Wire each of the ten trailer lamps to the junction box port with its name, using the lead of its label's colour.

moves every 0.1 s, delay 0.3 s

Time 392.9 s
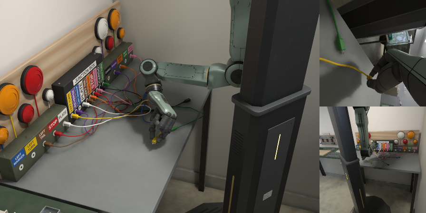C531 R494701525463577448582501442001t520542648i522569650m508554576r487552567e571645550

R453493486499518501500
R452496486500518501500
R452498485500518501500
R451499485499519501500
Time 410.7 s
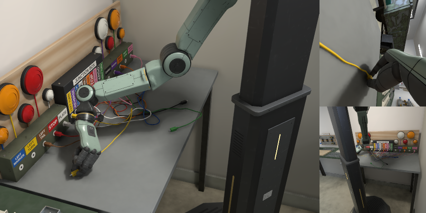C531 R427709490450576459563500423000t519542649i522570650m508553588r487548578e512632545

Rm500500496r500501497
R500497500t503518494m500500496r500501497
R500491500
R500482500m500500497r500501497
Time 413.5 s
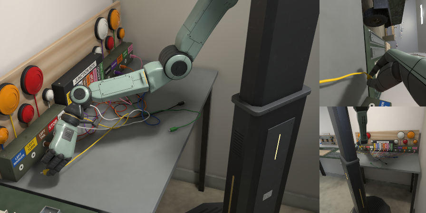C531 R406700481437577489518500402000t520543649i523569650m508554576r487552568e513632539

R489500517500518501500
R488502518500517501500
R489503517500515501500
R490504515500514501500
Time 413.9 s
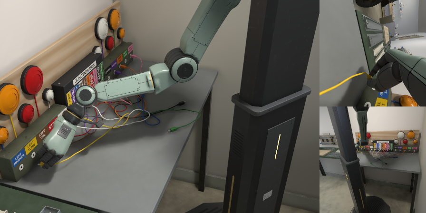C531 R402699489437577506491500400000t520543649i523569650m508554576r487552568e518634539

R493504511501510500500
R496502507501506500500
hold
R500500501
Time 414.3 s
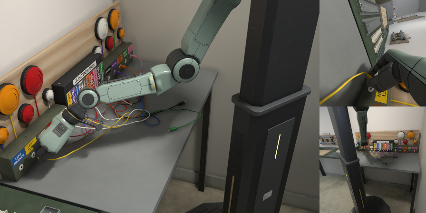C531 R397700497439577520468499405000t521543649i523570650m508554576r487552568e519635539

hold
hold
R497500501
R495501502500499500500
R493501503
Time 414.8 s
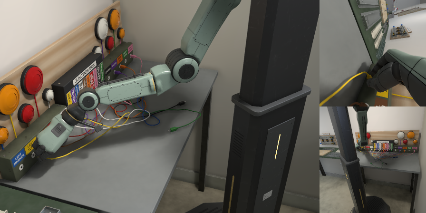C531 R396701499440576524463500407000t521543649i523570650m508554576r487552568e518634539

R492500503
R493500502
R496501502
R496500502500499500500
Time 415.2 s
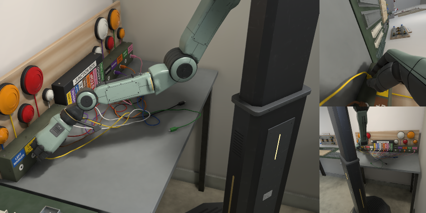C531 R394701500440576524464500407000t521543649i523570650m508554576r487552568e516633539

R495500502
R495500502
hold
R496500502
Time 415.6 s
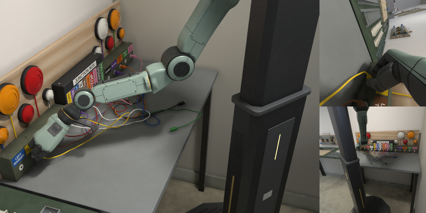C531 R392701500440577523464500407000t521543649i523570650m508554576r487552568e514632539

hold
hold
R496501502t503523491i502477490
R495501502t503524491i502476490
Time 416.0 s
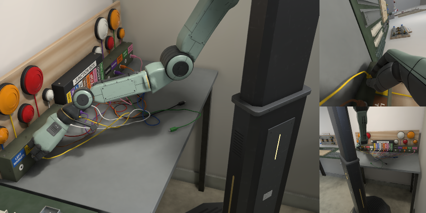C531 R392701500440577523465500406000t522543649i523570650m508554576r487552568e513632539

R494500503i504476490
R494500504t503525491
R493501504
R492501505
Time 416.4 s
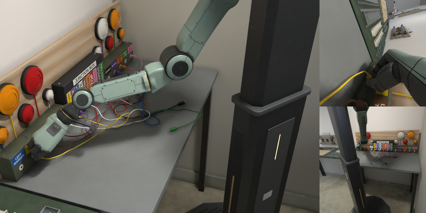C531 R392701500440577523465500406000t522543649i521569650m508554576r487552568e513631539

R491500505
R491500505
hold
hold
